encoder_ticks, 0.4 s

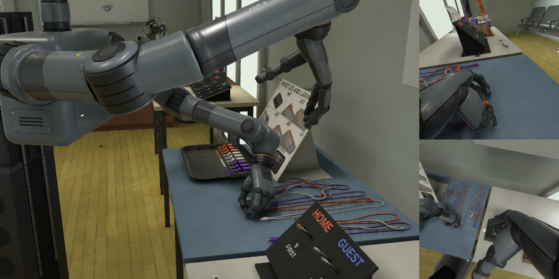R joints 80 49 -44 57 -88 107 -152, 589 -138 385, -62 24 -75, 78 15 -61, 96, tips 17 -13 122, 29 106 123, 6 107 125, -18 107 121. L joints 28 47 -41 96 89 -65 -18, 486 118 5, -44 -18 -88, -52 85 9, 10, tips 17 -28 108, 26 -65 109, 6 -44 75, -13 -40 67. Torso joints 657. Base. Camera 597 -975 558, -18 94 -30, 98 18 -1
2953,2606,1550,2697,1044,3266,321,96,17,-13,122,29,106,123,6,107,125,-18,107,121,2366,2579,1577,3136,3062,1309,1844,10,17,-28,108,26,-65,109,6,-44,75,-13,-40,67,657,0,0,2048

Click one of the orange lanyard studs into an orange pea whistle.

2954,2605,1550,2695,1044,3266,320,96,17,-13,122,29,106,124,6,107,125,-18,107,121,2362,2573,1573,3127,3058,1315,1835,10,17,-27,107,25,-65,109,6,-44,76,-13,-40,66,657,0,0,2048
